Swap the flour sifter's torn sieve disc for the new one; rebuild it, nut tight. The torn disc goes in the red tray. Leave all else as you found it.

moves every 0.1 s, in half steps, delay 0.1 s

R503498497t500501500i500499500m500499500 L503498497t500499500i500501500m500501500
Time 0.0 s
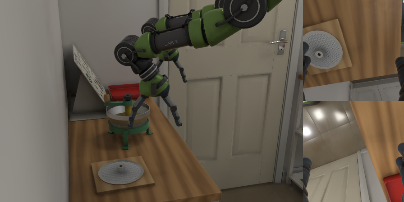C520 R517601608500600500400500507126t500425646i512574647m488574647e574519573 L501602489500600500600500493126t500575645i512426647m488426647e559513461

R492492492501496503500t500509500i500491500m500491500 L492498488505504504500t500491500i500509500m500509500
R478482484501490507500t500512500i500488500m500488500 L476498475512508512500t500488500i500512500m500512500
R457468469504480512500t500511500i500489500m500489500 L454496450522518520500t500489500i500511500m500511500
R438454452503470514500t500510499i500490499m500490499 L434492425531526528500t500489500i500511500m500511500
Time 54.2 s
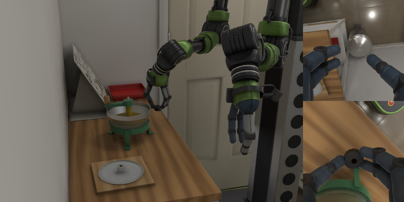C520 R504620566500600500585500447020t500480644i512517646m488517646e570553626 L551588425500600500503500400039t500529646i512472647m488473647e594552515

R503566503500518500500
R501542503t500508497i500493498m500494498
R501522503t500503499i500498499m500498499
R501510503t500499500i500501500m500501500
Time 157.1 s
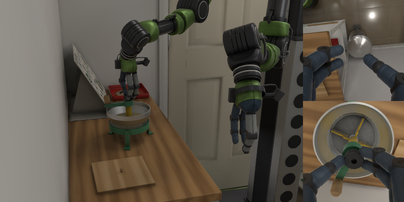C520 R477596539500600499544499410021t500479645i512517646m488518646e540525591 L552588425500600500503500400030t500524646i512477647m488477647e594552516

R500498504501440498500t500497500i500503500m500503500
R500498504498392499500t500497500i500503500
R502498505500368500500m500503500
R504498506499360502500t500501500
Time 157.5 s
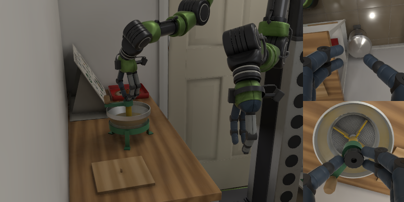C520 R477596539501600499571499429028t500476645i512521646m488521647e542528593 L552588425500600500503500400030t500524646i512477647m488477647e594552516

R503498503499358502500t500501500i500502500m500502500
R501498503499358502500t500503500i500498500m500496500
R501498503499358502500t500501501
R499498502497384503500t500502500m500498500
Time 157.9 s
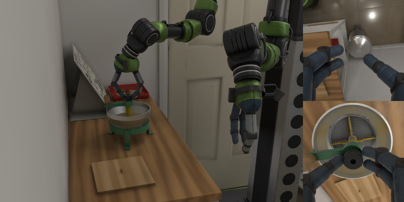C520 R477596539502600501600498504027t500477645i512521646m488521647e550539604 L552588425500600500503500400030t500524646i512477647m488477647e594552516

R499498502497428503500t500506498i500496499m500496498
R501498503497494501500t500512495i500493497m500493497
R503498503500560500500t500509497i500494498m500494498
R503498503500608500500t500509497i500494498m500493498
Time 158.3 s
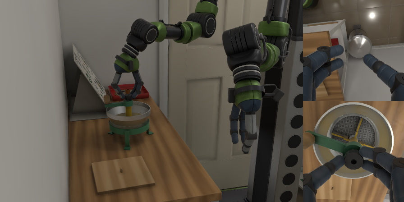C520 R477596539501600500592499538021t500479644i512517645m488518646e552543610 L552588425500600500503500400030t500524646i512477647m488477647e594552516

R503498503500632500500t500510497i500494499m500492498
R503498503499642502500t500511497
R501498503501644503500
R501498503502646501500i500494498
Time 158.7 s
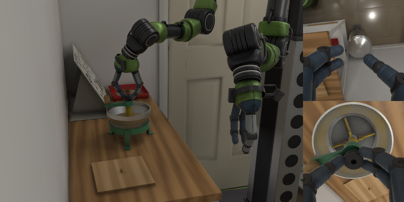C520 R477596539501600499594498466021t500479644i512516646m488518646e549538602 L552588425500600500503500400030t500524646i512477647m488477647e594552516

R501498503502644501500i500493498
R500496504504620502500t500505499i500496499m500496499
R500496504504574502500t500499500i500499500m500499500
R500496504502510501500t500498500i500502500m500502500
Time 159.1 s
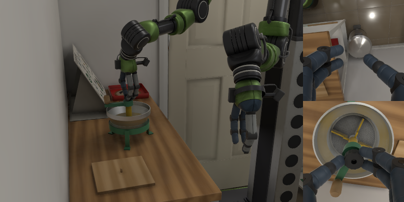C520 R477596539500600499545499411021t500479645i512517646m488518646e540525591 L552588425500600500503500400030t500524646i512477647m488477647e594552516

R500498504500442500500t500497500i500503500m500503500
R500498504500394500500i500503500
R502498505502368501500
R502496505501360503500
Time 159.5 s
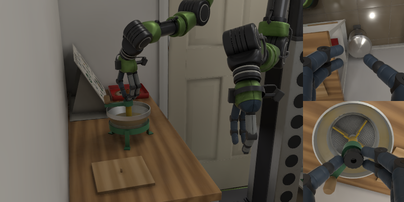C520 R477596539501600499571499429027t500476645i512520646m488521646e542528593 L552588425500600500503500400030t500524646i512477647m488477647e594552516

R502498505499358502500t500501500i500503500m500502500
R500498504499358502500t500503501i500498501m500497501
R500498504499358502500
R498498504498384504500t500499500i500499500m500499500
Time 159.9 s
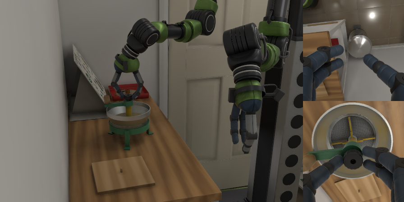C520 R477596539501600501600498504027t500477645i512521647m488521647e550539604 L552588425500600500503500400030t500524646i512477647m488477647e594552516

R499498502497428503500t500503499i500498499m500498499
R501498503t500508496i500495497m500495497
Rt500512496i500491497m500491497
Rt500507498i500496499m500494498
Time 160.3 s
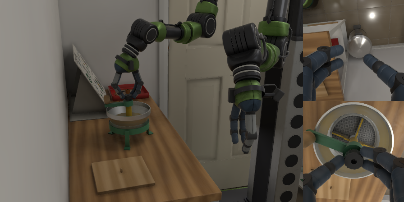C520 R477596539500600500589500545022t500479644i512517645m488519646e552543610 L552588425500600500503500400030t500524646i512477647m488477647e594552516

Rt500507499i500496500m500494499
R503496503500508500500i500495499
R503498503500546500500t500508498m500493498
R503500503501590498500
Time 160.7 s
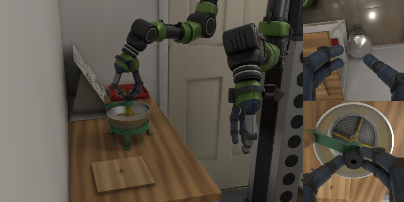C520 R477596539500600500590500543021t500479645i512517646m488519646e552543611 L552588425500600500503500400030t500524646i512477647m488477647e594552516

R503500503500624500500t500510497m500493498
R503498503500638500500i500495498m500492497
R503498503502642501500t500512496i500494498m500491497
R501498503502644501500i500493498
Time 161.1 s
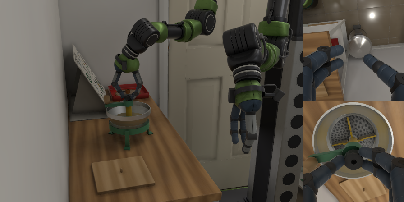C520 R477596539501600499597499476021t500479645i512516646m488518646e550539604 L552588425500600500503500400030t500524646i512477647m488477647e594552516

R501498503502644501500
R501498503502636501500t500509497i500494498m500493498
R501496503503596499500t500503499i500498499m500497499
R501496503503544499500t500499500i500501500m500501500
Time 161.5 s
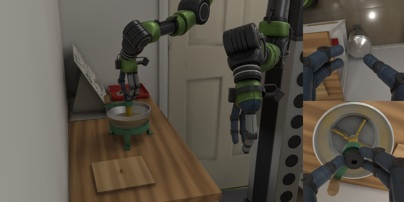C520 R477596539500600499549499413021t500480645i512517646m488518646e541527592 L552588425500600500503500400030t500524646i512477647m488477647e594552516

R499498502503472499500t500497500i500502500m500502500
R501498503500414500500t500496500i500503500m500503500
R502498505500376500500m500503500
R504498506499362502500i500502500
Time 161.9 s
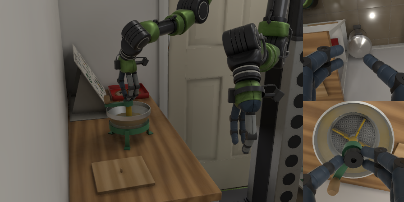C520 R477596539501600500563499422027t500476645i512520646m488521646e541526591 L552588425500600500503500400030t500524646i512477647m488477647e594552516

R502496505499358502500t500501500i500502500m500502500
R501498503499358502500t500503501i500498501m500496500
R501498503499358502500
R499498502497366503500t500499500i500500501m500499500
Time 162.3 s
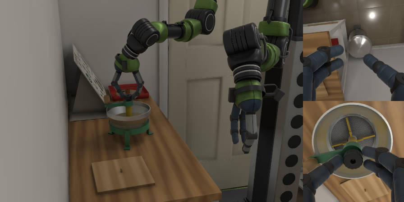C520 R477596539501600501600499494027t500476645i512521647m488521646e549538603 L552588425500600500503500400030t500524646i512477647m488477647e594552516

R499498502497406503500t500502499i500499499m500499499
R499498502497458503500t500507497i500496498m500497498
R503498503500530500500t500514495i500490496m500490497
R503498503500586500500t500511497i500492498m500492498
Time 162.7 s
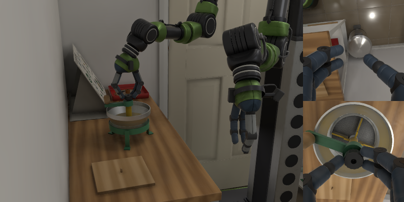C520 R477596539500600500591500542023t500478645i512518646m488519646e552543610 L552588425500600500503500400030t500524646i512477647m488477647e594552516

R503498503500624500500t500511497
R503498503500638500500t500512497m500492498
R501498503500644500500i500494498
R501498503502644501500
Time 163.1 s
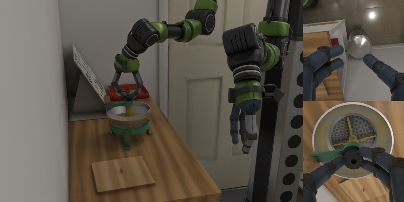C520 R477596539501600499597499476021t500479645i512516646m488518646e550539604 L552588425500600500503500400030t500524646i512477647m488477647e594552516

R501498503502644501500
R501498503504636502500t500508497i500495498m500493498
R501498503504598502500t500503499i500498499m500498499
R500496504504546502500t500499500i500501500m500501500
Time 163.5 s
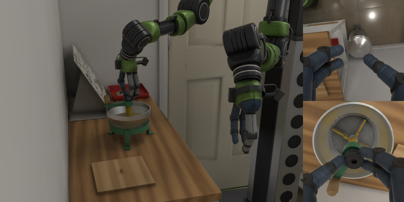C520 R477596539500600499550499413021t500480645i512517646m488518646e541527592 L552588425500600500503500400030t500524646i512477647m488477647e594552516

R500498504502474501500t500498500i500502500m500502500
R500498504500416500500t500497500i500503500m500503500
R502498505500378500500m500503500
R502496505500364500500t500498500i500502500
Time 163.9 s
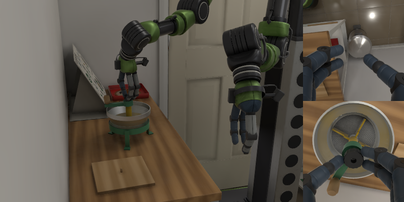C520 R477596539501600499563499423026t500477645i512520646m488521646e541526591 L552588425500600500503500400030t500524646i512477647m488477647e594552516

R502496505499360502500t500499500i500501500
R503498503499358502500t500503501i500498501m500497501
R503500503499358502500
R500498504498366504500t500504501m500496501
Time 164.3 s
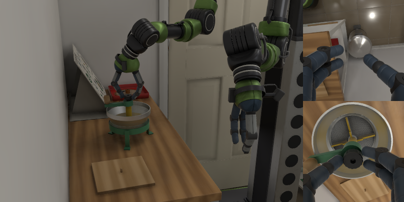C520 R477596539501600500600499494027t500476645i512520646m488521647e549538603 L552588425500600500503500400030t500524646i512477647m488477647e594552516

R499498502497404503500t500501499i500500499m500499499
Rt500506497i500497498m500497498
Rt500510496i500494498m500494497
Rt500507498i500496499m500495499
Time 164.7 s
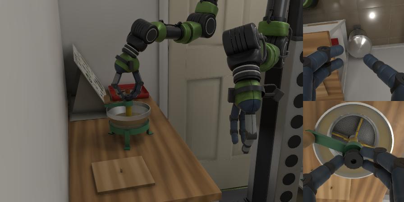C520 R477596539500600500590500544023t500478645i512518645m488519646e552543610 L552588425500600500503500400030t500524646i512477647m488477647e594552516

Rt500507498i500495499m500495499
R503496503500500500500m500494499
Rt500507498i500495499m500494498
R503498503500524500500
R503498503500568500500
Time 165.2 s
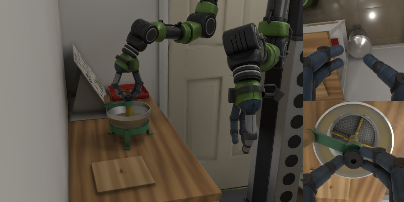C520 R477596539500600500590500545021t500479645i512517646m488518646e552543610 L552588425500600500503500400030t500524646i512477647m488477647e594552516

R503498503500610500500
R501498503502632501500t500508497i500495498
R501498503502640501500t500510497i500494498m500494498
R501498503502642501500t500511497i500493498m500493498
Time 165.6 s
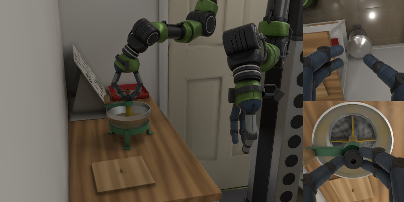C520 R477596539501600500600499496021t500479645i512516646m488518646e551540605 L552588425500600500503500400030t500524646i512477647m488477647e594552516

R500498504502644501500m500492498
R500498504502644501500
R500498504504618502500t500505499i500496499m500496499
R500496504504574502500t500499500i500499500m500499500
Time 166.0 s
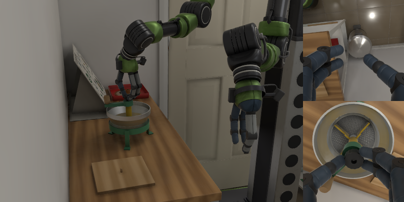C520 R477596539501600499565499424020t500480645i512517646m488518646e542528593 L552588425500600500503500400030t500524646i512477647m488477647e594552516

R500498504502508501500t500498500i500501500m500501500
R500498504501442498500t500497500i500502500m500503500
R500500504499392497500t500497500i500503500
R502498505500366500500
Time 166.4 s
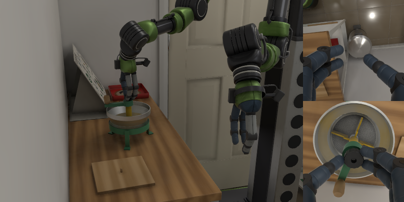C520 R477596539500600500549500413025t500477645i512519646m488519646e540524590 L552588425500600500503500400030t500524646i512477647m488477647e594552516

R504498506499360502500t500500499
R504498506499358502500t500501500m500502500
R502498505499358502500t500504500i500497500m500497500
R501498503499358502500t500503501
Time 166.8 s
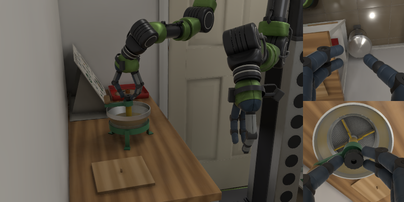C520 R477596539501600500596499473028t500476645i512521646m488522646e549537601 L552588426500600500503500400030t500524646i512477647m488477647e594552516

R499498502497384503500t500499500i500501500m500499500
R499498502497428503500t500503499i500498499m500498499
R501498503497494501500t500508497i500495498m500495498
R501498503498560499500t500511497i500492498m500492498
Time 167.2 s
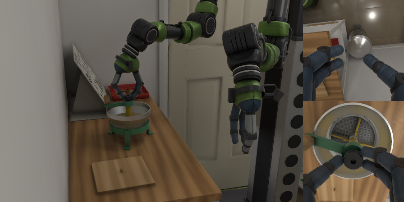C520 R477596540500600501591499541026t500477645i512519646m488520646e552543610 L552588425500600500503500400030t500524646i512477647m488477647e594552516

R504498502500608500500t500506499i500496500m500495499
R502498501500632500500t500505499i500499500m500496499
R501498503501642503500t500506499i500498500m500495499
R501498503501644503500t500508498i500497499
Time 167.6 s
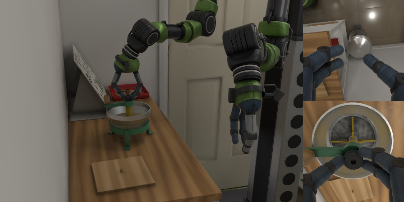C520 R477596540501600500600499496022t500478645i512516646m488518646e551540605 L552588425500600500503500400030t500524646i512477647m488477647e594552516

R501498503502644501500t500509497i500495498m500493498
R501498503502644501500t500509497i500494498m500492497
R500498504502618501500t500504499i500497499m500496499
R500496504504574502500t500499500i500500501m500501500
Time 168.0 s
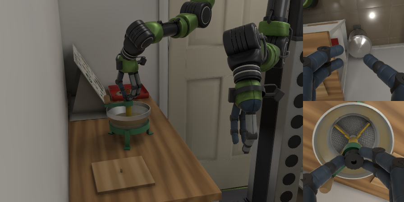C520 R477596539501600499565499424021t500479645i512516645m488518646e543529593 L552588425500600500503500400030t500524646i512477647m488477647e594552516

R498496504502508501500t500498500i500502500m500502500
R498498504501442498500t500497500i500503500m500503500
R500498504501394498500t500497500i500503500m500503500
R502498505500368500500i500502500
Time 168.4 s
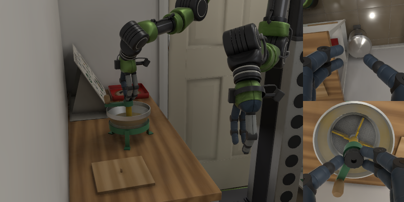C520 R477596539500600499549499413025t500477645i512519646m488520646e540524590 L552588425500600500503500400030t500524646i512477647m488477647e594552516

R504498506499360502500t500499500
R502498505499358502500i500502500m500502500
R502498505498358504500t500504500i500497500m500496500
R501498503498358504500
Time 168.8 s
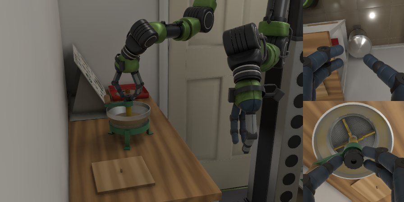C520 R477596539502600500596498473030t500475645i512521646m488523646e549537601 L552588425500600500503500400030t500524646i512477647m488477647e594552516

R499498502497384503500
R499498502497428503500t500501500i500501500m500500499
Rt500505498i500498499m500498499
Rt500509497i500495498m500494498
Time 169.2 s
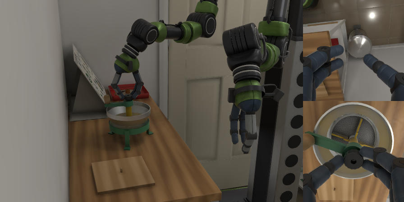C520 R477596539500600500591500541024t500477645i512518646m488520646e552543610 L552588425500600500503500400030t500524646i512477647m488477647e594552516

R501498503500498500500t500505498i500497499m500496499
Rt500503499m500497499
Rt500504499m500497499
R503498503500508500500t500506498i500497499m500496499
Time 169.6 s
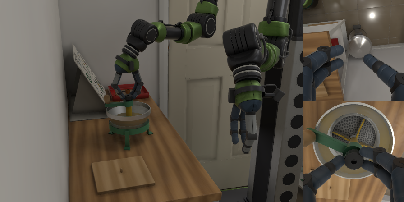C520 R477596539500600500589500545022t500479644i512517645m488519646e552543611 L552588425500600500503500400030t500524646i512477647m488477647e594552516

R503498503501546498500
R503498503501590498500t500507498i500496499m500494498
R503498503500624500500t500508498i500496499
R503498503502638501500t500509498i500495499m500493498
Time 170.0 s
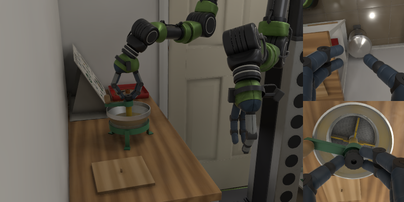C520 R477596539501600500599499516022t500479644i512517645m488519646e552542608 L552588425500600500503500400030t500524646i512477647m488477647e594552516

R501498503501644503500t500510497i500494499m500492498
R501498503502644501500t500511497
R501498503502644501500i500493498m500491498
R501498503502636501500t500508497i500494498m500493498
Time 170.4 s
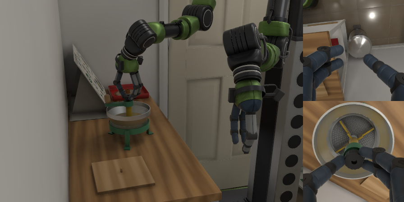C520 R477596539501600499579499438021t500480644i512517646m488519646e546534598 L552588425500600500503500400030t500524646i512477647m488477647e594552516

R500496504504596502500t500502499i500498499m500498499
R498496504502544501500t500499500i500501500m500501500
R498498504503472499500t500498500i500502500m500502500
R499498502500414500500t500497500i500503500m500503500
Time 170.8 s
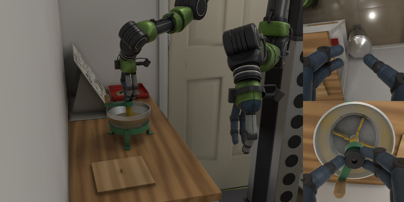C520 R477596539500600500540500408023t500479644i512518646m488520646e538522589 L552588425500600500503500400030t500524646i512477647m488477647e594552516

R503498503500376500500
R505498504500362500500t500498500
R505496504499358502500t500501500
R503498503499358502500t500502501i500497500m500497500
